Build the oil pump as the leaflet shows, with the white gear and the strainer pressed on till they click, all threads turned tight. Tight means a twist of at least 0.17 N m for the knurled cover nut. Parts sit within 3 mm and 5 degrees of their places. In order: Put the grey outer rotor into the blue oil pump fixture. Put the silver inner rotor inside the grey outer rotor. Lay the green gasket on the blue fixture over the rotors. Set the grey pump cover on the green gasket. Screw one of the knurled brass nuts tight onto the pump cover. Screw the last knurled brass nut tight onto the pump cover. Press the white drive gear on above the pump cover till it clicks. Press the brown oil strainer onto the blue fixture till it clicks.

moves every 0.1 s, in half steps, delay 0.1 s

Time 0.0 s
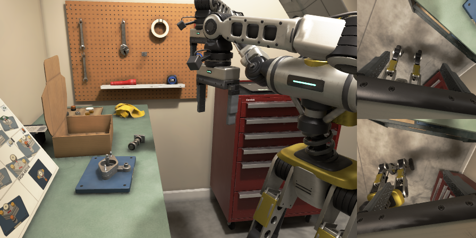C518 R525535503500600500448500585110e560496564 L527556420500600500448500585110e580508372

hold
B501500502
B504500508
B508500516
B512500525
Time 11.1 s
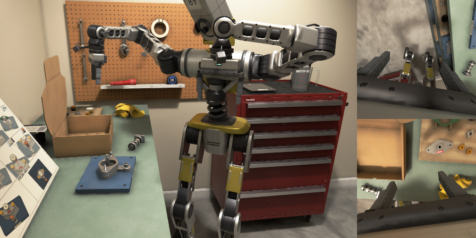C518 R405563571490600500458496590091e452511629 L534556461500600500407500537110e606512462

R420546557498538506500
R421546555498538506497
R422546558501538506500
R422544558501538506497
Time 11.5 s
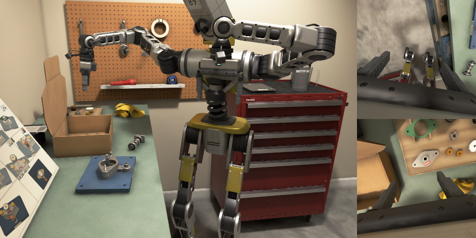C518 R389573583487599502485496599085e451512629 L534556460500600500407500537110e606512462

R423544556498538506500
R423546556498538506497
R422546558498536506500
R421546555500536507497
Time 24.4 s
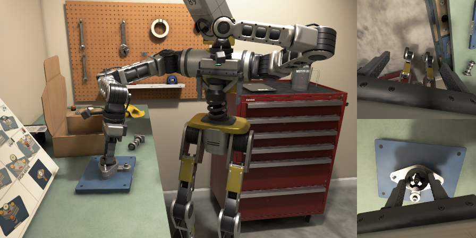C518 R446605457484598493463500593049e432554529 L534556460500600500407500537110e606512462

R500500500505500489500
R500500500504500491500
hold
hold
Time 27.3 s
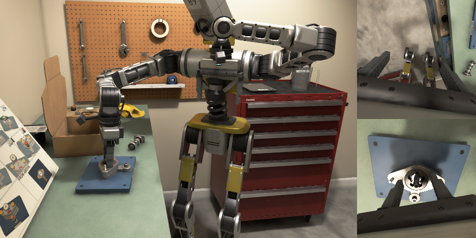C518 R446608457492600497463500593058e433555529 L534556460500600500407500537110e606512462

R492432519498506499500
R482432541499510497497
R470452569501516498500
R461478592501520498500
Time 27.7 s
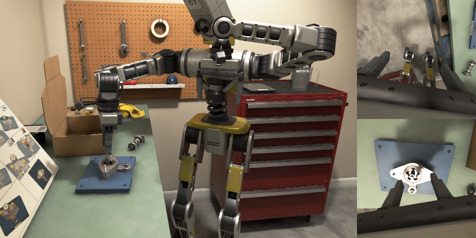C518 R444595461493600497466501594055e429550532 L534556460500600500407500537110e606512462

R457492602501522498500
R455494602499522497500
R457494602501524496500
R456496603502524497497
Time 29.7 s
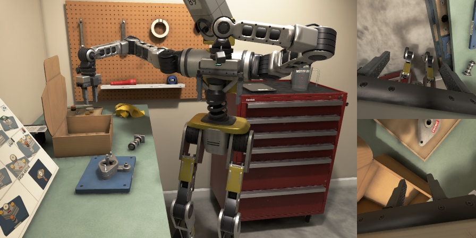C518 R399586568500600499550501587045e442524626 L534556460500600500407500537110e606512462

R440498592500518500500
R436500590502518501500
R435506589502522501500
R434512586502524501500
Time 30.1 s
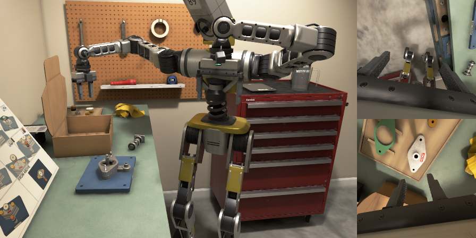C518 R387586589500600500562500579045e446524629 L534556460500600500407500537110e606512462

R434524583502522501500
R436534580500520500500e472526481
R438546576500518500500
R444554568502518501500
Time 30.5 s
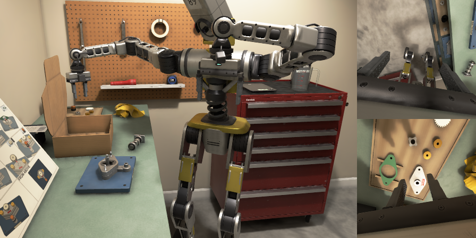C518 R373591607501600499574500567045e442527627 L534556460500600500407500537110e606512462

R457558548502514501500
R472560530502508501500
R487556513
R495546504
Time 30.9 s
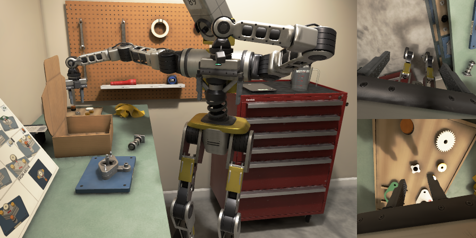C518 R364603618501600500580500560045e434533620 L534556460500600500407500537110e606512462

R498526499
hold
hold
hold
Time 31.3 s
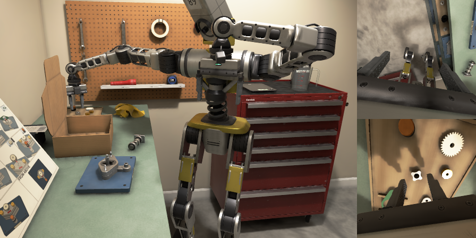C518 R363609619500600500580500560045e433535619 L534556460500600500407500537110e606512462

hold
R502514501500502500492
R502528501
R500530500
R498522499
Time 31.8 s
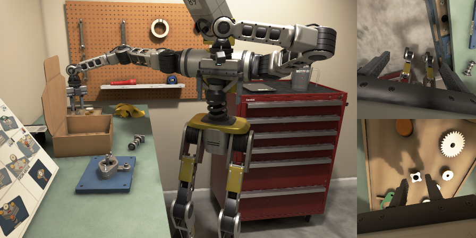C518 R364612619500600500581500559037e433536618 L534556460500600500407500537110e606512462

R498512499
hold
hold
hold
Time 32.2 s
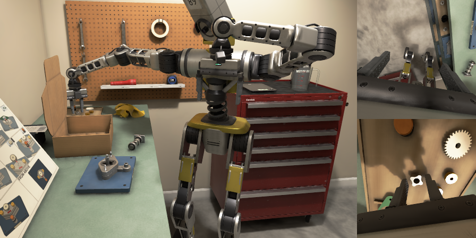C518 R363615619500600500581500559037e432537617 L534556460500600500407500537110e606512462

R502500501500500500482
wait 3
R500500500500500500494
hold
hold
R500476500
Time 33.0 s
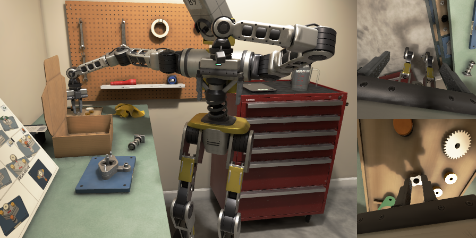C518 R364615619500600500581500559023e432537617 L534556460500600500407500537110e606512462

R502448497
R513424485e521474526
R524412468e532470534
R537412450500498500500
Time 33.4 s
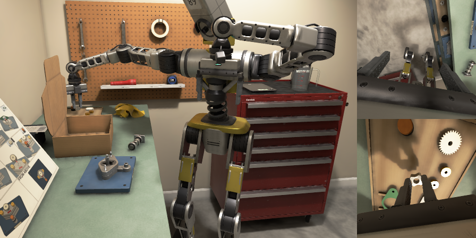C518 R365605618500600500581500559023e435533620 L534556460500600500407500537110e606512462

R548422436500496500500
R555436426498496499500
R559448421498496499500
R563464415
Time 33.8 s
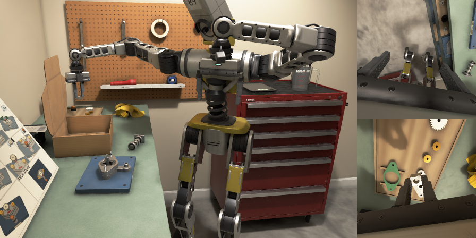C518 R374588605499600501580500561023e442526627 L534556460500600500407500537110e605512462

R566478410498496499500e513490509
R569490409e505496503
R569498409498496499500e498500499
R568502408499496497500
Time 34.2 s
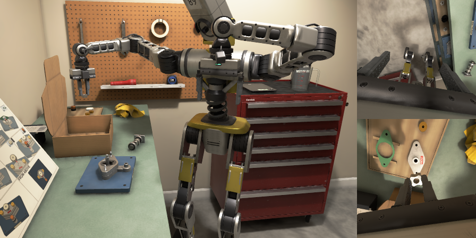C518 R387582586499600500578500563023e446522629 L534556460500600500407500537110e605512462

R567502405498496499500
R566502407498496499500
R566502407498496499500
R563504405499496497500
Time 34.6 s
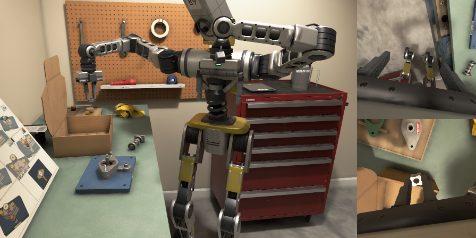C518 R402583567499600500576500565023e442522626 L534556460500600500407500537110e606512462

R559504402500496500500e449528451
R555504402500496500500
R552504400498496499500
R550506398498496499500
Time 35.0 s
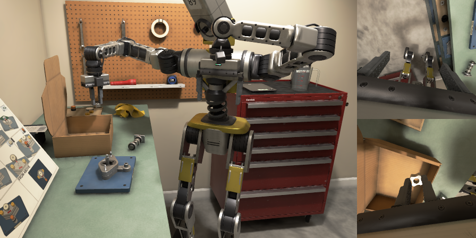C518 R414583546499600500574500567023e432527616 L534556460500600500407500537110e606512462

R547506396500496500500
R544506397500496500500
R542508396500496500500
R539508393500496500500
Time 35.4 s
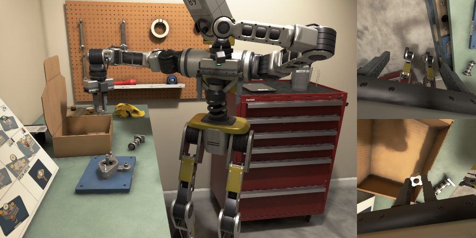C518 R424585524500600500572500569023e420538595 L534556460500600500407500537110e606512462

R537508392500496500500
R536508391497496501500e501536382
R536508394497496501500e510524386
R536508394500496500500e519518387
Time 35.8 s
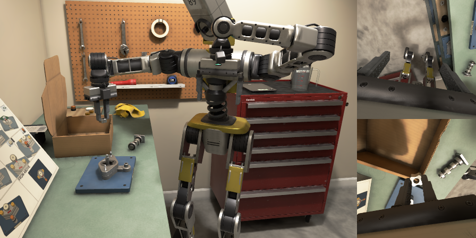C518 R432586501500600500570500571023e417548570 L534556460500600500407500537110e606512462

R536508394500496500500e527512390
R536508391497496501500e531494398
R534508393497494501500e538488402
R532508396
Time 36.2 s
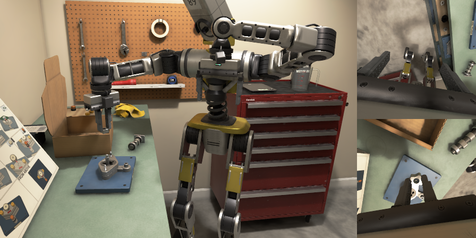C518 R439588478500600501568499573023e422550546 L534556460500600500407500537110e606512462

R531514405499496502500
R522526433
R512536462
R502534487
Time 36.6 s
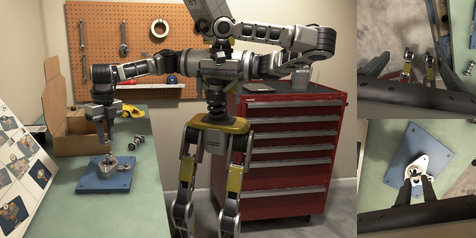C518 R445591459499600501566500575023e432549528 L534556460500600500407500537110e606512462

R499524497
R500514500
hold
hold
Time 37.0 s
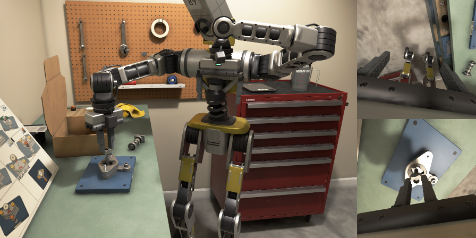C518 R446597457499600500566500575023e433551527 L534556460500600500407500537110e606512462

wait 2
R500508500
R500518500
R500522500
R500520500
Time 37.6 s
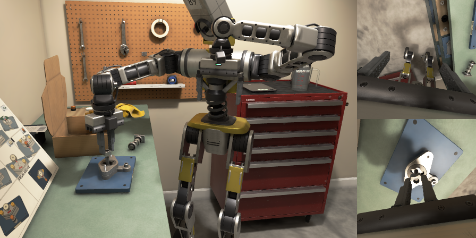C518 R446599457499600500566500575023e433552528 L534556460500600500407500537110e606512462

R500518500
R500520500
R500520500
R500520500
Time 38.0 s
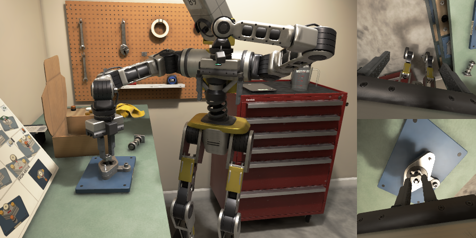C518 R446603457499600500566500575023e433554528 L534556460500600500407500537110e606512462

R500520500
R500520500
R500512500
hold
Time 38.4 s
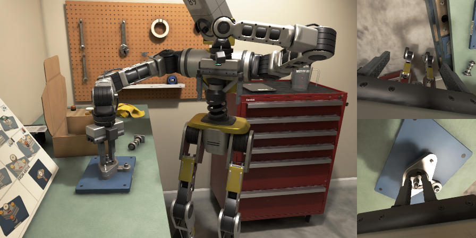C518 R446607457499600500566500575023e434556528 L534556460500600500407500537110e606512462

hold
R500500500500500500510
R499500502500500500509
hold
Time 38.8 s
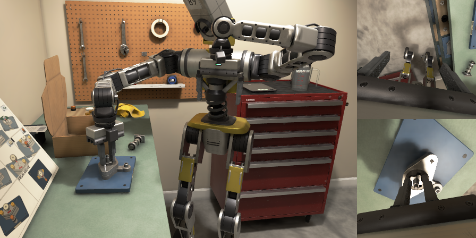C518 R446608457499600500566500575033e434556528 L534556460500600500407500537110e606512462

R500500500
hold
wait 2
R500476500
R498450503500500500503
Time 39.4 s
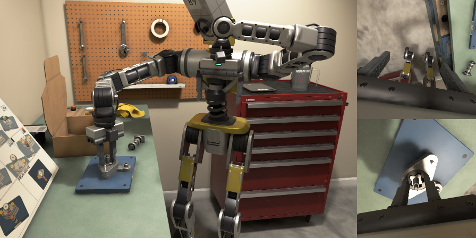C518 R446608457499600500566500575032e434556528 L534556460500600500407500537110e606512462

R493430517
R487430540501504498505
R477450569501508498500
R470474591500510500505
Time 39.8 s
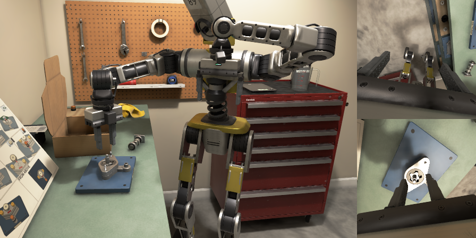C518 R444594463500600500568500574040e430551531 L534556460500600500407500537110e606512462

R464488602500510500500
R463490603501510498506
R465492604501510498500
R465492604500510500505
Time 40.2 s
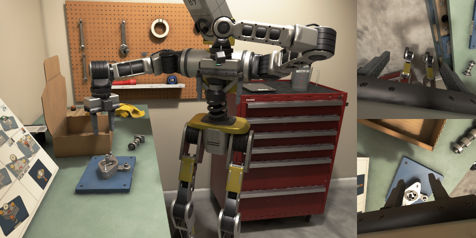C518 R437590484500600500573500569051e421550550 L534556460500600500407500537110e606512462

R463492603500510500500
R463490603503510499506
R466490603503510499500
R466490603501510498506
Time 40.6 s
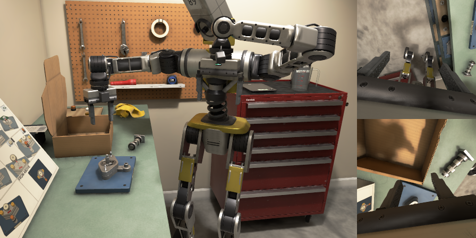C518 R429588506500600500578500563062e417546574 L534556460500600500407500537110e606512462

R466490603501510498500
R464490602500510500505
R464490602500510500500
R463490603502510501506
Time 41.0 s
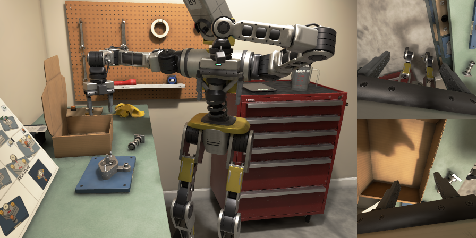C518 R422586528500600499582501557073e421537598 L534556460500600500407500537110e606512462

R462492602503510499500e554458590
R458494600501512498506e558466581
R454498599500512500500e559474569
R452500598500510500500
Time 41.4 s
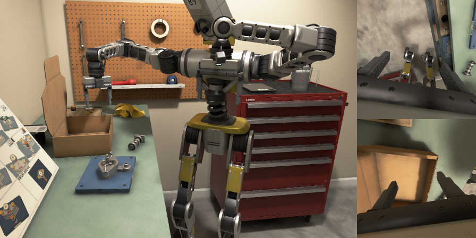C518 R414585550500600500587500550085e433527617 L534556460500600500407500537110e606512462

R449504596500510500500
R444506593502510501500
R441510590502510501500
R437512588500510500500e524502521
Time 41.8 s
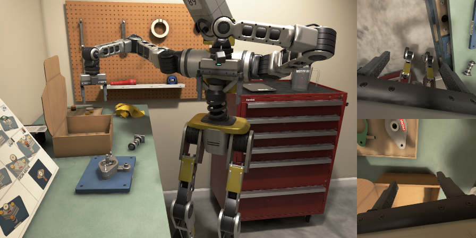C518 R403586571500600500590500544085e444523628 L534556460500600500407500537110e606512462

R436516587500512500500
R433518585502512501500
R432520582502510501500
R431520579500510500500
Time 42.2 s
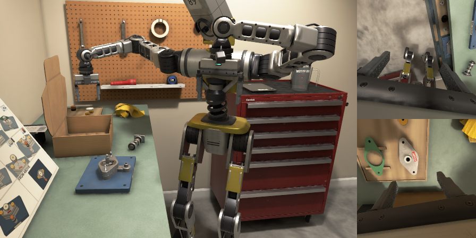C518 R389589589500600500593500536085e447523631 L534556460500600500407500537110e606512462

R427522576500510500500e474522485
R422522565502512501500
R419524522502512501500
R418524475502514501500
